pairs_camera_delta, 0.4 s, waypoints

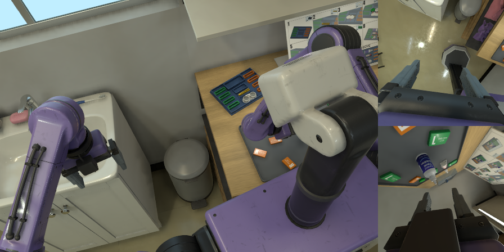R 389 -17 1059, 88 -9 46, -24 -93 28, 51. L -206 108 724, 14 56 82, 91 -40 12, 94. Base. Camera 1827, -14 -56 -82

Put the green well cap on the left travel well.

R: position x=+51 y=-31 z=-5 rotation rx=+32.0 ry=-11.0 rz=+34.6 | L: position x=+2 y=-1 z=+0 rotation rx=+0.0 ry=-0.1 rz=+0.1 | base forward=+0 left=+0 turn_left=+0.0
